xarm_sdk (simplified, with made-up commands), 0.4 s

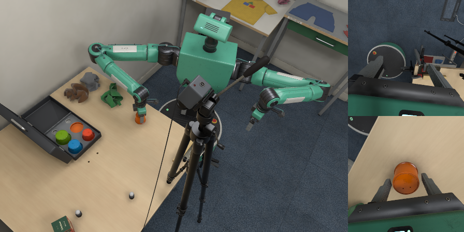R 379 -316 46, 0 -1 -100, 88 47 -1, 74. L 408 318 291, -1 0 -100, 89 -46 0, 110. Base. Camera 1308 -42 1418, -58 -4 -81, -22 97 11
right.set_servo_cartesian([378.6, -315.6, 46.0, -179.6, 0.3, 117.9])
right.set_gripper_position(575)
left.set_servo_cartesian([408.2, 318.2, 290.8, -179.9, 0.4, 62.6])
left.set_gripper_position(850)
base.move(0.0, 0.0, 0.0)

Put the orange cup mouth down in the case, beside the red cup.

right.set_servo_cartesian([379.4, -316.2, 45.5, -179.7, 0.3, 117.9])
right.set_gripper_position(551)
left.set_servo_cartesian([408.2, 318.3, 290.8, -179.8, 0.4, 62.6])
